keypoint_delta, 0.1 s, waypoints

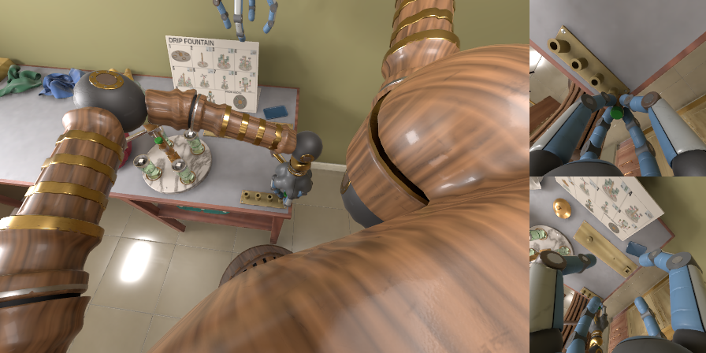R -58 342 740, 0 100 0, 98 0 -19, 108, tips 0 -64 178, 64 0 179, 0 64 178, -64 0 179. L 82 693 284, -9 99 -6, 14 7 99, 17, tips 0 18 180, 17 0 180, 0 -18 180, -19 0 180. Base. Camera 1609, 0 89 46, 100 0 0

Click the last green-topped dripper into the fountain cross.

R500500500496500501505500499t500500500i500500500m500500500r500500500 L499488500499500484504502516t500475484i466500475m500536475r535500475 B500500500
